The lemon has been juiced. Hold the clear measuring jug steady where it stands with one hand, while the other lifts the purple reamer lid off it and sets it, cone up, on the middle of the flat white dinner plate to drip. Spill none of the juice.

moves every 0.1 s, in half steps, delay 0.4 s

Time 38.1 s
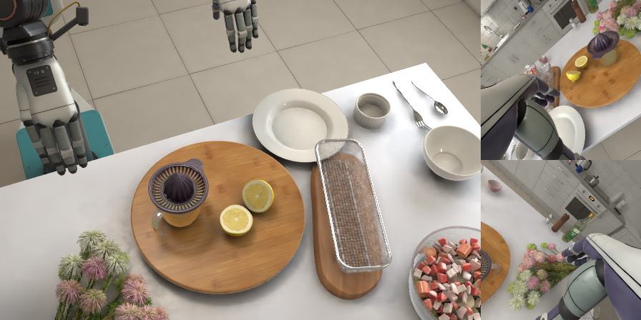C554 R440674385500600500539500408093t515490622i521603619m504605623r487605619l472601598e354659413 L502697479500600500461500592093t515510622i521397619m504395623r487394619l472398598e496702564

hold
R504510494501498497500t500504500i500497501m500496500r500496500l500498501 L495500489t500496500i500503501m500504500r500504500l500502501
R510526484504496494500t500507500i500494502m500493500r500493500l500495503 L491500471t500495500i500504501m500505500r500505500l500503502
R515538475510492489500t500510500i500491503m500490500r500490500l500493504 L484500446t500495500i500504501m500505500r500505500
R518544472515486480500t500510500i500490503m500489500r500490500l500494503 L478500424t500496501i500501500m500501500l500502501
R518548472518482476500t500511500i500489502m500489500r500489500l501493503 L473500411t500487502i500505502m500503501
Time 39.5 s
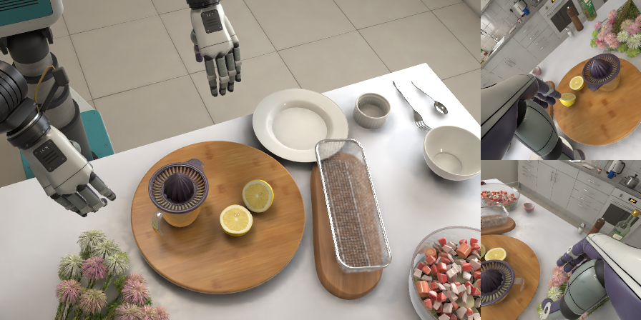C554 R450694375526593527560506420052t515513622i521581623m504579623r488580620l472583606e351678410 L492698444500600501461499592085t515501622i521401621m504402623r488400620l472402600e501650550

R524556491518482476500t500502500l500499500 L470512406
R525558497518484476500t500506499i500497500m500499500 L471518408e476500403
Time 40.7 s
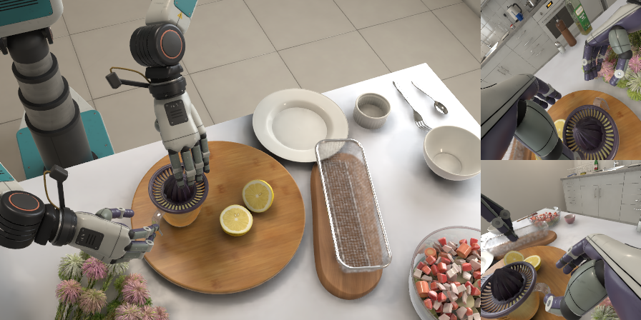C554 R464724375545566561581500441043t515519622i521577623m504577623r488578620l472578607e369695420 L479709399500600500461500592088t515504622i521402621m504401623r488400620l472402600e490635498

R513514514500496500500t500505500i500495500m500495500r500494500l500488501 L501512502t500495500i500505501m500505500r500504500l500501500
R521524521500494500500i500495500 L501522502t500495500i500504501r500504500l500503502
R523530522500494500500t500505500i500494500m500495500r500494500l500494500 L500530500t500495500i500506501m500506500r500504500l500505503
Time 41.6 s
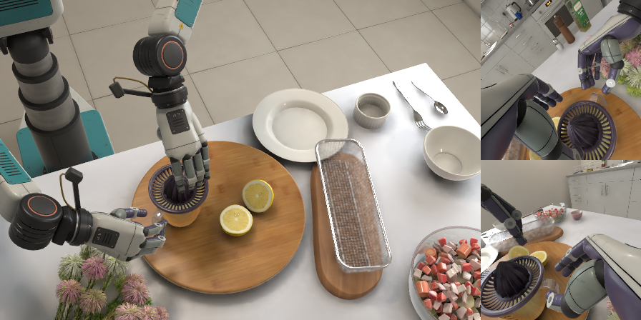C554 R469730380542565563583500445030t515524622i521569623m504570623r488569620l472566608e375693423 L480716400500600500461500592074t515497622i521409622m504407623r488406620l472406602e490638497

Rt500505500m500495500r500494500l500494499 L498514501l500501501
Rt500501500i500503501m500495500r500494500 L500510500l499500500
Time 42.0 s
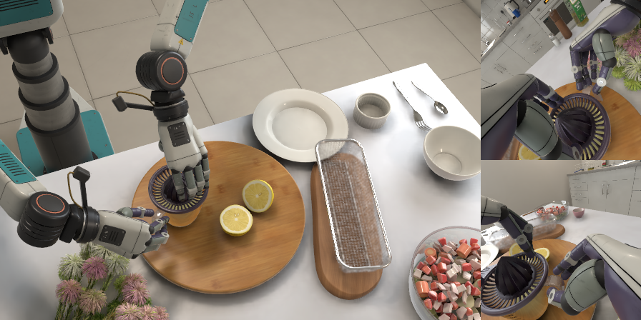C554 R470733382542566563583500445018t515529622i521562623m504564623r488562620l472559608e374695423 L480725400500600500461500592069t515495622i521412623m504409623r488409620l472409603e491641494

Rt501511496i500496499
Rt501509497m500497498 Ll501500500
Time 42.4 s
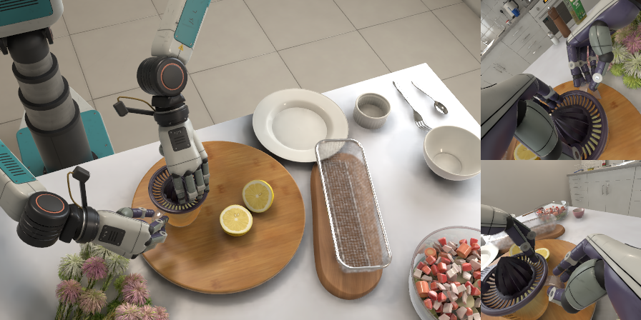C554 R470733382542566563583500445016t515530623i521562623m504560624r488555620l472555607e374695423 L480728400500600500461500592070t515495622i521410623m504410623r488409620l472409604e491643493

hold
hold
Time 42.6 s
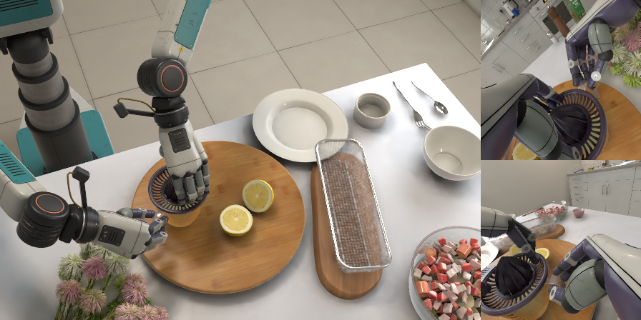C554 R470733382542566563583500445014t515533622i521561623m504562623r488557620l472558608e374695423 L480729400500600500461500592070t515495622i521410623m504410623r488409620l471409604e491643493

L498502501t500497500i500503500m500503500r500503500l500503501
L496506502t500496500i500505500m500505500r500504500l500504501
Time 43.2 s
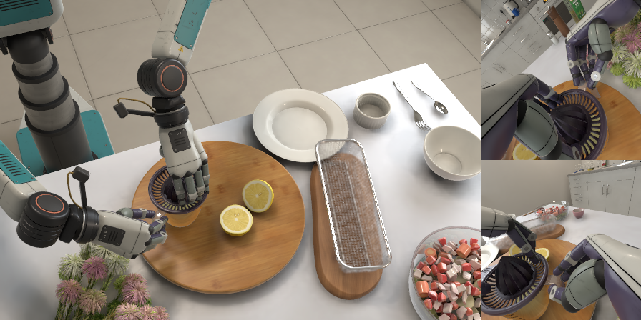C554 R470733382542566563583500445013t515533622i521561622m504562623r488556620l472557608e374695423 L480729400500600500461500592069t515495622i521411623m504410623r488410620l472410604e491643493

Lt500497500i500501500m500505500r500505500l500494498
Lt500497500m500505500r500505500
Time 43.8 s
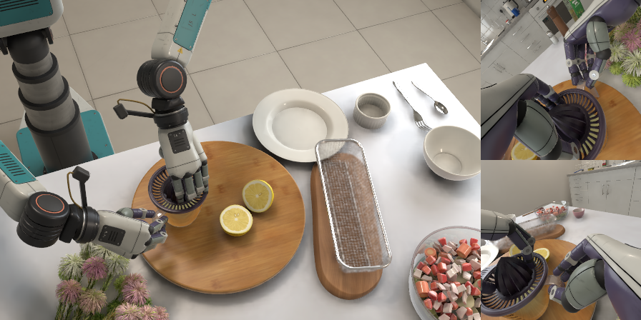C554 R470733382542566563583500445013t515533622i521561622m504562623r488556620l472557608e374695423 L479730400500600500461500592054t515488622i521420623m504419623r488418620l472410604e491643493

Lt501489499m500505499
Lt500489499i499508500m500506499r500501500
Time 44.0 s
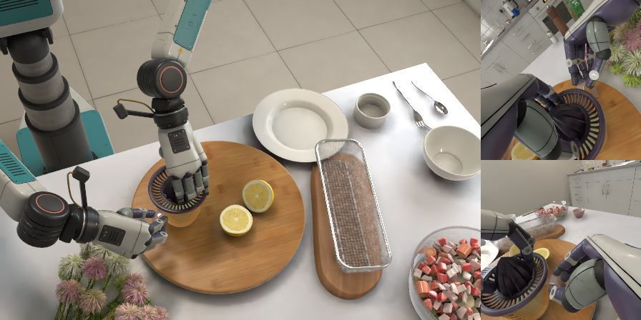C554 R470733382542566563583500445013t515533622i521561622m504562623r488556620l472557608e374695423 L479730400500600500461500592053t516487622i521419623m504420623r488421620l472407603e491643493

L500498500r500501500
L500488500
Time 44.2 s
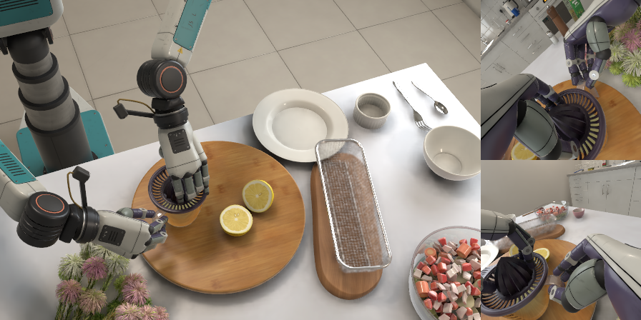C554 R470733382542566563583500445013t515533622i521561622m504562623r488556620l472557608e374695423 L479730400500600500461500592053t515487622i521420623m504420623r488424620l472407603e491643493

L502474504i500508499r500501500
L514458516
L531450530499498498500
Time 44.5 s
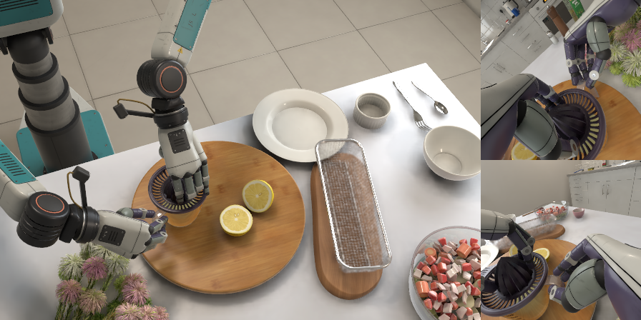C554 R470733382542566563583500445013t515533622i521561622m504562623r488556620l472557608e374695423 L479729400500600500461500592051t515486622i521420623m504420623r488426620l472406602e491643493

L552466551500494500500
L568488566500490500500t501488498m500504499
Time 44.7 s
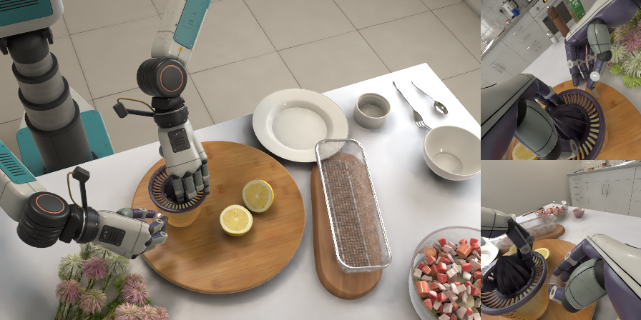C554 R470733382542566563583500445013t515533622i521561622m504562623r488556620l472557608e374695423 L480728400500600500461500592051t515486622i521421623m504421623r488426620l472406602e491643493

L575502573500488500500
L577506572500484500500
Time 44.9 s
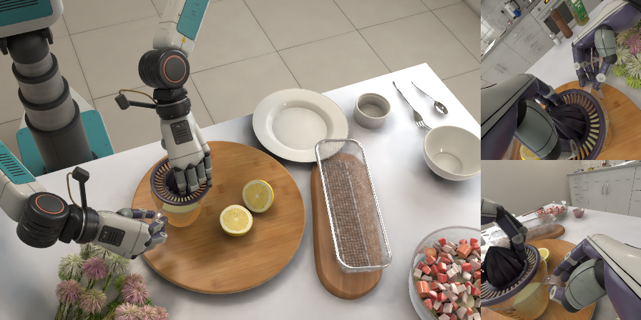C554 R470733382542566563583500445013t515533622i521561622m504561623r488556620l472557608e374695423 L482723402500600500461500592050t515487622i521421623m504421623r488427620l472406602e491641496

L577506572500482500500
L575506573500482500500
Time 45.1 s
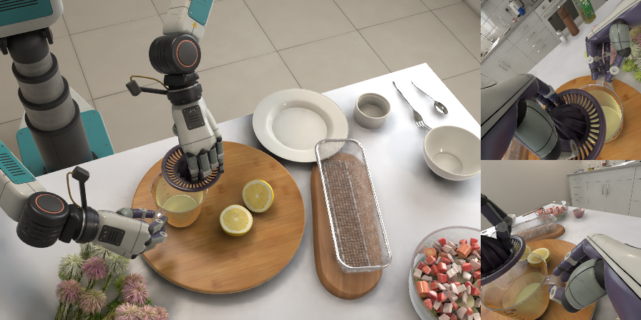C554 R470733382542566563583500445013t515533622i521561622m504561623r488556620l472557608e374695423 L488720408500600500458500591050t515487622i521421623m504421623r488427620l472406602e494639503

L575506571500482500500e520536577
L575506571502482499500
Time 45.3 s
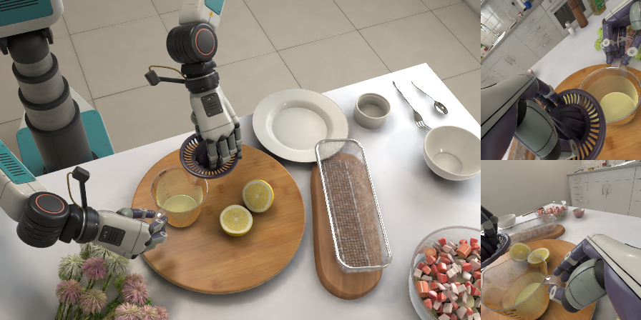C554 R470733382542566563583500445013t515533622i521561622m504561623r488556620l472557608e374695423 L497721416500600499453501589050t515486622i521421623m504421623r488427620l472406602e498641512

Rt500508497m501494497 L577506572502482499500
L575506571500482500500
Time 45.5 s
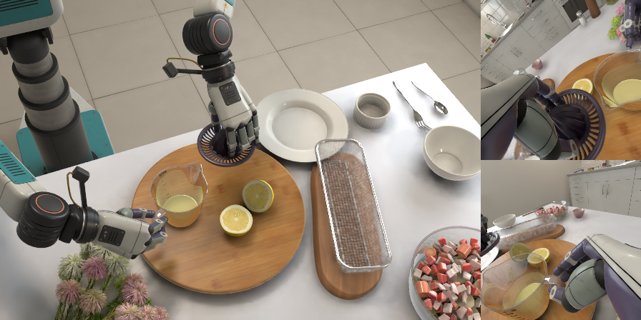C554 R470733382542566563583500445013t515533622i521561622m504561623r488556620l472557608e374695423 L505721424500600499447501585050t515486622i521421623m504421623r488427620l472406602e500643521

L575508571500482500500
L575514571502484499500
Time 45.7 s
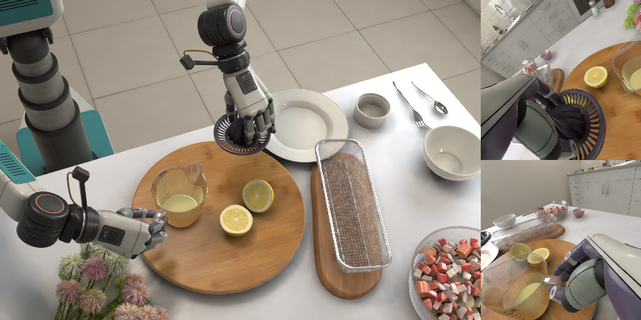C554 R470733382542566563583500445013t515533622i521561622m504561623r488556620l472557608e374695423 L514722432500600499442501581050t515486622i521421623m504421623r488427620l472406602e503647530

L574524570502484499500
L570536567500482500500
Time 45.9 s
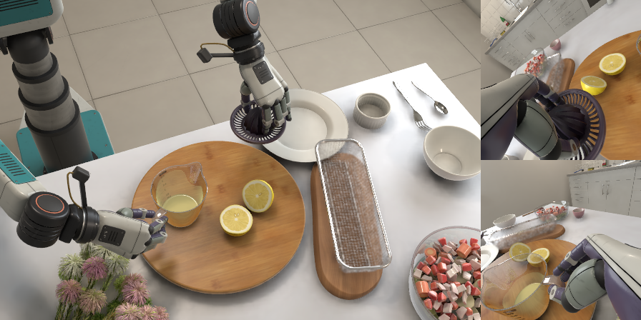C554 R470733382542566563583500445013t515533622i520561622m504561623r488556620l472557608e374695423 L522723441500600499436501577050t515486622i521421623m504421623r488427620l472406602e504652538

L562552559500482500500
L551568549502484499500
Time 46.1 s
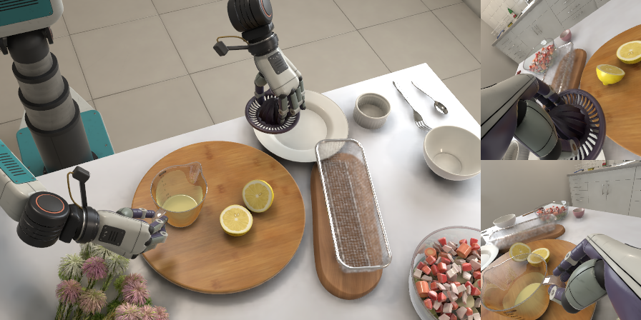C554 R470733382542566563583500445013t515533622i520561622m504561623r488556620l472557608e374695423 L531724449500600499431501572050t515486622i521421623m504421623r488427620l472406602e504657546

L535580533502490499500
L520584519500494500500
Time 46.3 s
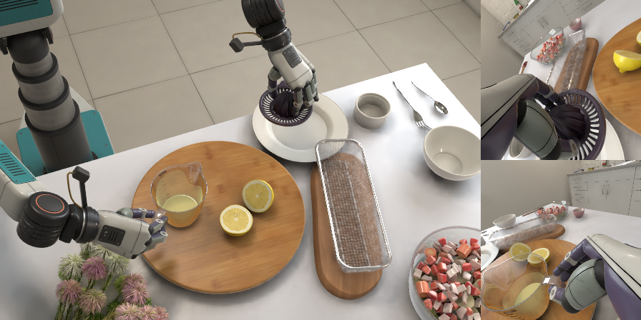C554 R470733382542566563583500445013t515533622i520561622m504561623r488556620l472557608e374695423 L539727456500600499427501568050t515486622i521421623m504421623r488427620l472406602e504664552

L509566509e508482474
L502542504e505490478
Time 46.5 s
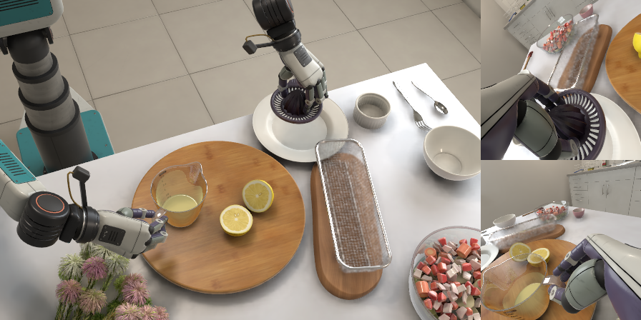C554 R470733382542566563583500445013t515532622i520561622m504561623r488556620l472557608e374695423 L545734463500600499422500563050t515486622i521421623m504421623r488427620l472406602e503671557

L500520500e504496489
hold
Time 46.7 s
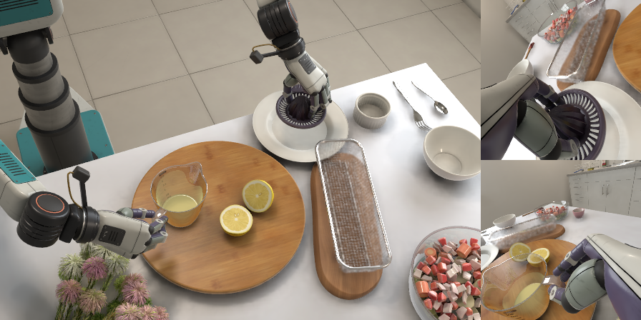C554 R470733382542566563583500445013t515532622i520561622m504561623r488556620l472557608e374695423 L548744466500600500420500560050t515486622i521421623m504421623r488427620l472406602e503672557

L498498501
hold
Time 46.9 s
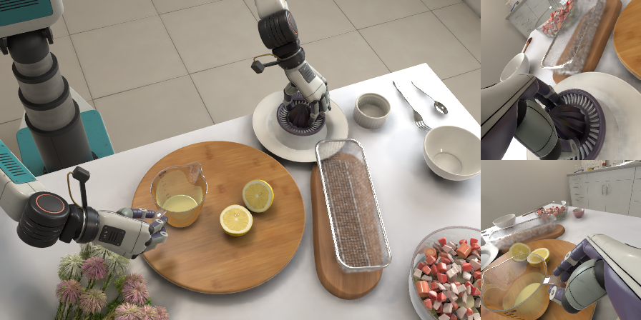C554 R470733382542566563583500445013t515532622i520561622m504561623r488556620l472557608e374695423 L549750466499600500420500560050t515486622i521421623m504421623r488427620l472406602e504669554

L500500500
L501512497
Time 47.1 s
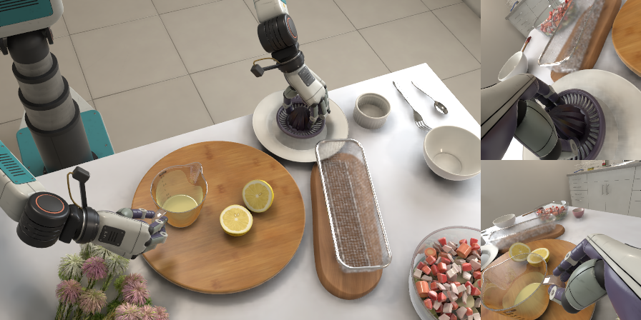C554 R470733382542566563583500445013t515532622i520561622m504561623r488556620l472557608e374695423 L549752466500600499420500560050t515486622i521421623m504421623r488427620l472406602e504669552

L500522496502500499500
L498522496
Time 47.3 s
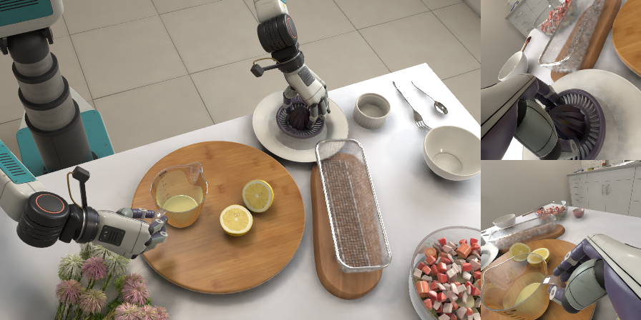C554 R470733382542566563583500445013t515532622i520561622m504561623r488556620l472557608e374695423 L549752466500600499420500560050t515486622i521421623m504421623r488427620l472406602e504669552

L499518498
L500514500
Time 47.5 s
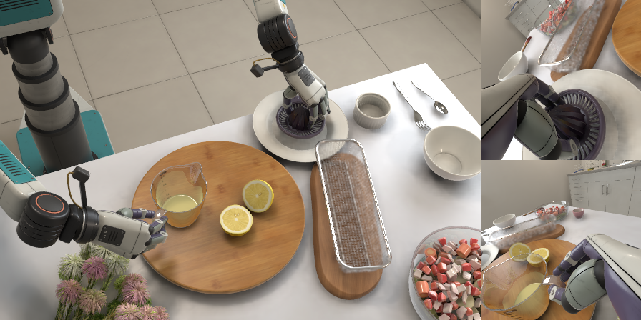C554 R470733382542566563583500445013t515532622i520561622m504561623r488556620l472557608e374695423 L549753466500600499420500560050t515486622i521421623m504421623r488427620l472406602e504669552

L500508500
L500502500
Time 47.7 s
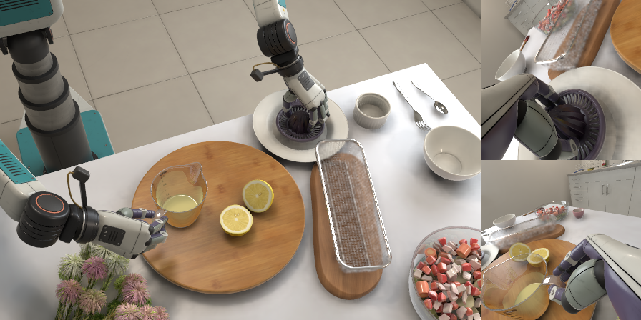C554 R470733382542566563583500445013t515532622i520561622m504561623r488556620l472557608e374695423 L549756466500600500420500560050t515486622i521421623m504421623r488427620l472406602e505667549

hold
hold
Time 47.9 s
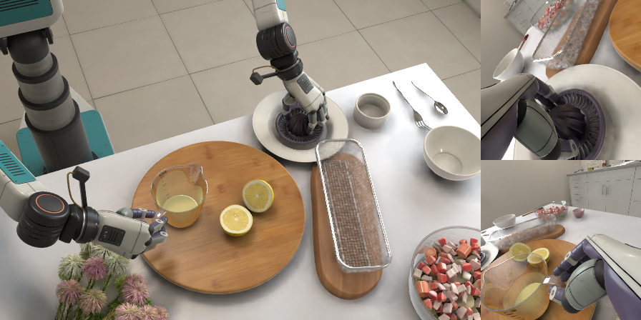C554 R470733382542566563583500445013t515532622i520561622m504561623r488556620l472557608e374695423 L549758466500600500420500560050t515486622i521421623m504421623r488427620l472406602e505667547

Rt500505499i500499500m500497499 L498498501t501494499i500504500m500502500
Rt500501500i500501500m500501500 L498494501t500501500i500501500m500501500
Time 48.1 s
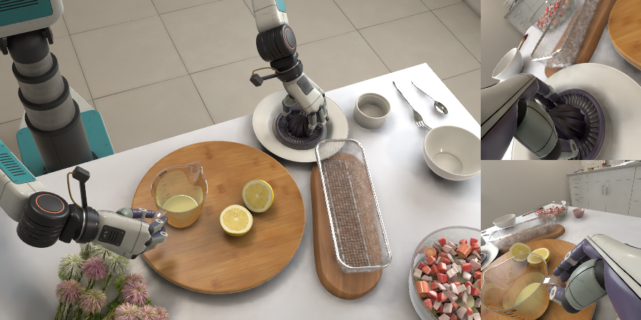C554 R470733382542566563583500445013t515532622i520561622m504561623r488556620l472557608e374695423 L549758465500600500420500560050t515486622i521421623m504421623r488427620l472406602e505667546

Rt500499500r500501500l500501500 L500490500i500499500m500499500r500499500
R498498501 L500482500l500499500
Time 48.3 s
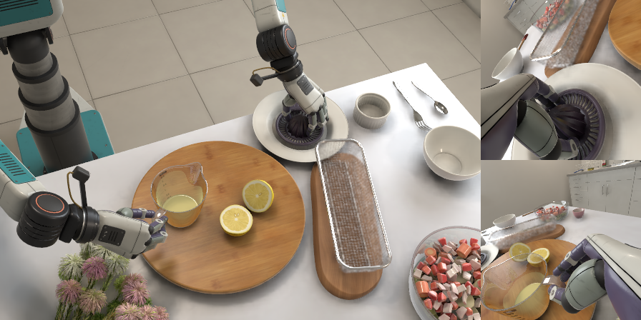C554 R470733382542566563583500445013t515532622i520561622m504561623r488556620l472557608e374695423 L549758465500600500420500560050t515486622i521421623m504421623r488427620l472406602e505667546

R496494495t500499500i500501500m500501500r500502500l500502500 L500464500t500501500i500499500m500498500r500498500l500498499
R491486489t500499500i500502500r500502500l500502500 L498446501t500504500i500495500m500495500r500493500l500496498
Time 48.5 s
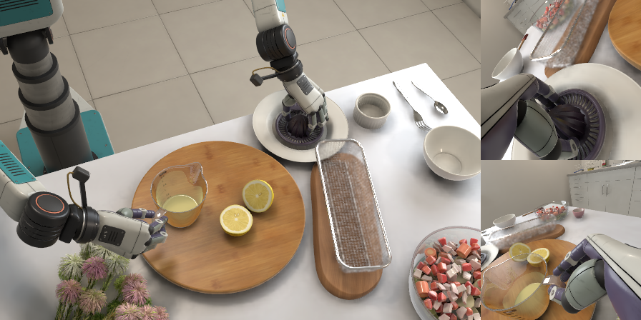C554 R470733382542566563583500445014t515532622i521561622m504561623r488556620l472557608e374695423 L549758465500600500420500560051t515486622i521421623m504421623r488427620l472406602e505667546

R481466478t500495500i500506500m500505500r500506500l500505500 L498430501500502500500t500507500i500492500m500492500r500486500l500495497
R471450471t500492500i500511501m500508500r500507499l499513500e488464483 L498420501t500509500i500490500m500490500r500483500l500494497
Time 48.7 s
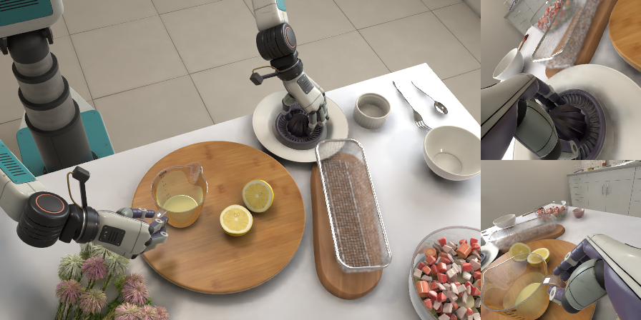C554 R470733382542566563583500445016t515531622i521562623m504562623r488556620l472558608e374695423 L549757465500600500420500560052t515488622i521420623m504420623r488427620l472406602e505667547

R470446483t500490500i500512500m500511500r500517500l500513500e451484470 L498432501t500509500i500490499m500489500r500486500
R473450504t500491500i500511500m500510500r500513500l500514499 L498452501r500491500
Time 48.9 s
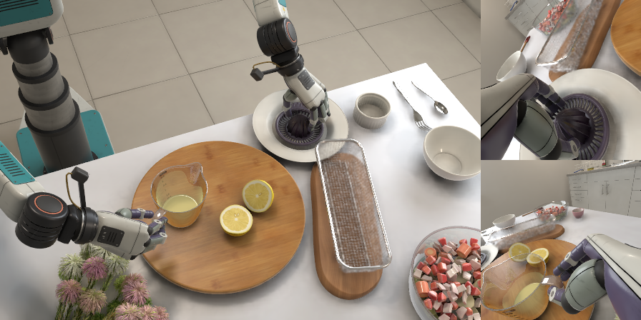C554 R470732381542566563583500445017t515531622i521562623m504563623r488557620l472559608e374695423 L549752465500600500420500560054t515488622i521420623m504419623r488425620l472405602e505667549

R474454514m500507500r500510500l501509499 L500460500
R476452515i500502500r500506500l500506499 L501462502
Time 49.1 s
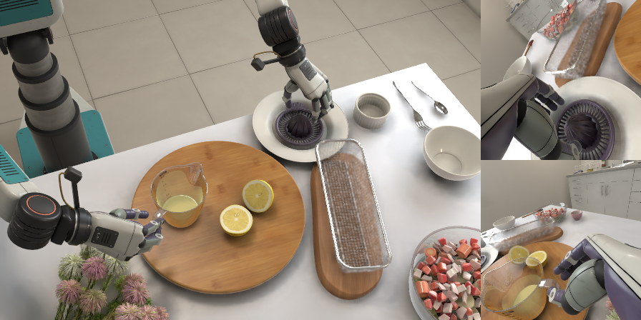C554 R467728378542565563583500445022t515528622i521566623m504565623r488560620l472562608e374692422 L549744465500600500420500560064t515493622i521414623m504414623r488416620l472401600e504669554

R479456516 L499466503
R486470513r500502500 L498478501
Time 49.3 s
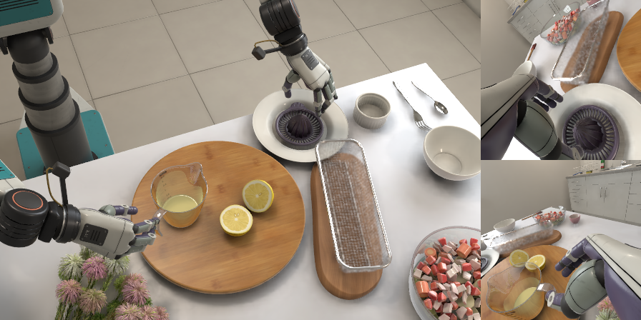C554 R464722377542566563583500445036t515522622i521574623m504573623r487570620l472571608e370690419 L549737466500600500420500560076t515499622i521408622m504407623r488407620l472399598e503672557

R493486508l500501500 L500490500l500501501
hold
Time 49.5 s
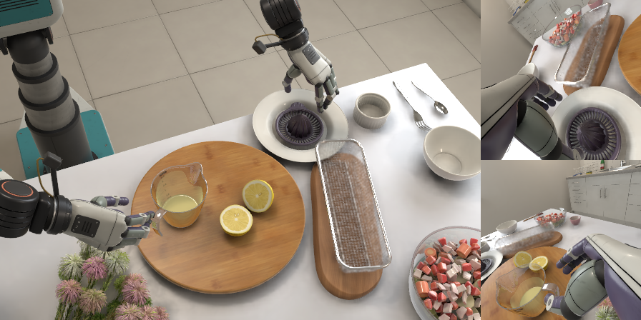C554 R461717378542566563583500445044t515519622i521578623m504577623r488575620l472578607e361691415 L549733465500600500420500560080t515500622i521406622m504405623r488405620l472398598e503674558

L500498500l500502501
R500500500 Ll500502501
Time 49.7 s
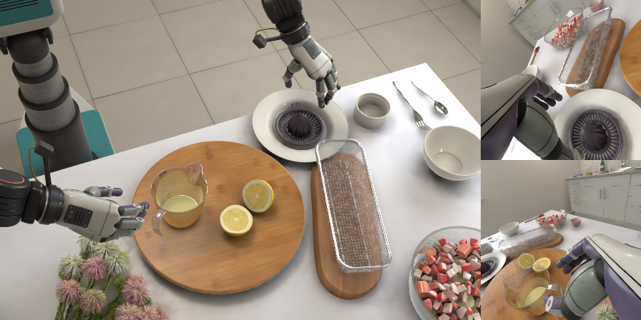C554 R459712380542566563583500445044t515518622i521578623m504578623r487578620l472579607e356691414 L549730466500600500420500560080t515500622i521406622m504405623r488404620l472398598e503675559

Ll500502501
Ll500502501
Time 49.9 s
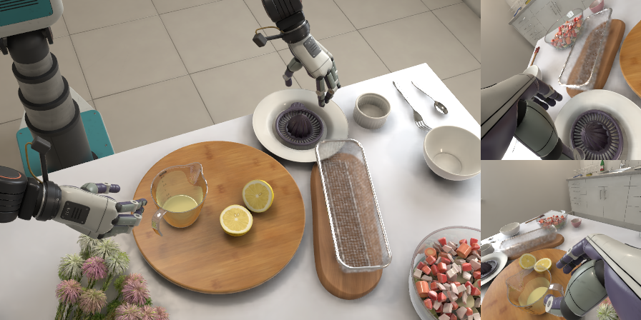C554 R459712381542566563583500445045t515518622i521577623m504578623r487578620l472579607e354691413 L549729466500600500420500560080t515500622i521406622m504405623r488404620l472399599e503675559

hold
Ll500502501
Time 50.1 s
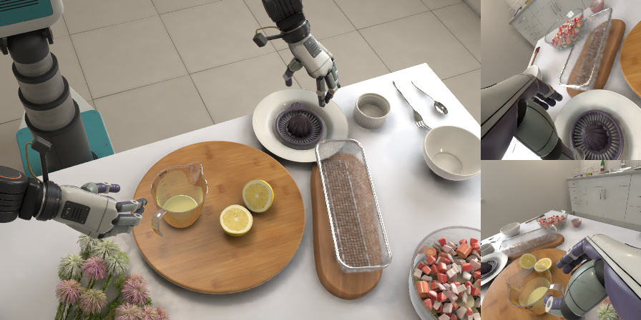C554 R459712381542566563583500445045t515518622i521577623m504578623r487578620l472580607e354691413 L549729466500600500420500560080t515500622i521406622m504405623r488404620l472400599e503675559

Ll500502501
Ll500503501
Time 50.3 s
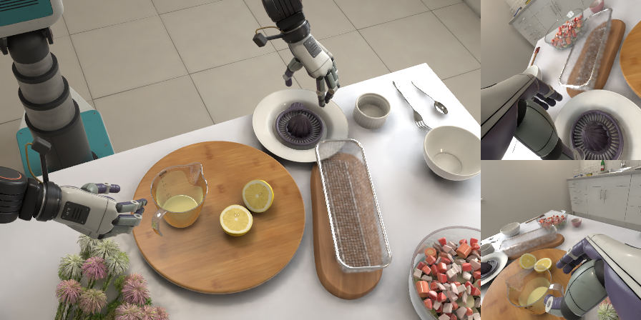C554 R459712380542566563583500445045t515518622i521577623m504578623r487578620l472580607e354691413 L549729466500600500420500560080t515500622i521406622m504405623r488404620l472401600e503675559

Ll500502501
hold
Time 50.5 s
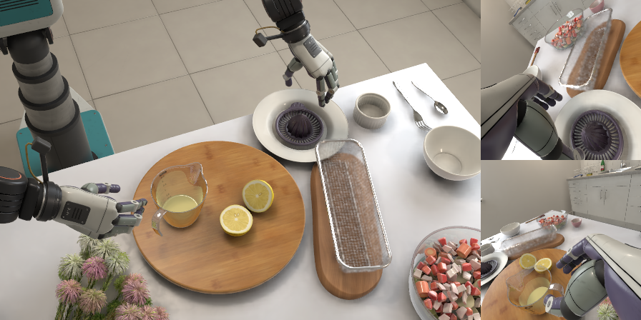C554 R459712380542566563583500445045t515518622i521577623m504578623r487578620l472580607e354691413 L549729466500600500420500560080t515500622i521406622m504405623r488404620l472402600e503675559

hold
hold
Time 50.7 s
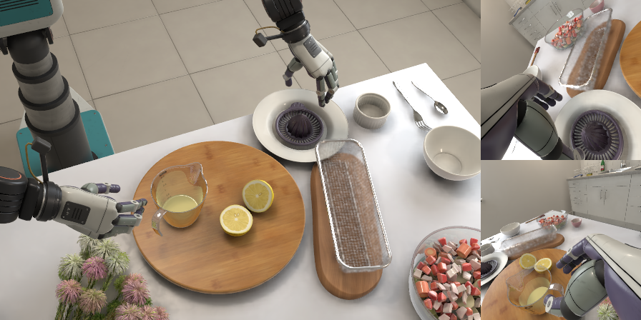C554 R459712380542566563583500445045t515518622i521577623m504578623r487578620l472580607e354691413 L549729466500600500420500560080t515500622i521406622m504405623r488404620l472403601e503675559

done
